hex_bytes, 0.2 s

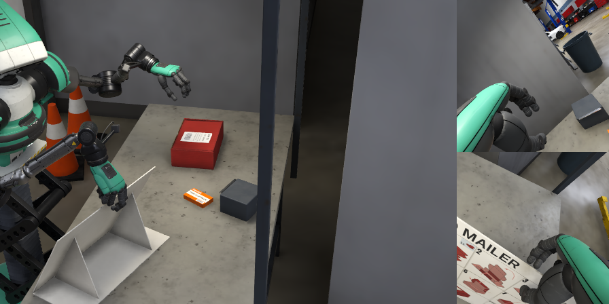R -340 1030 1428, -29 94 18, 81 34 -49, 36, tips 15 22 124, 23 72 125, 7 72 125, -10 40 66, -21 39 59. L -171 953 1953, 45 86 -23, -77 50 39, 36, tips 15 -22 124, 24 -72 125, 6 -72 125, -10 -40 66, -21 -39 60. Base. Camera 2071, 0 52 85, 100 0 0

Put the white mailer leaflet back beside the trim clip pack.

800800800800800800B697FF81C8008007E58008007E58008008008008008008008008008008008008009FA800800800800800800800800800800800800800800800800800800
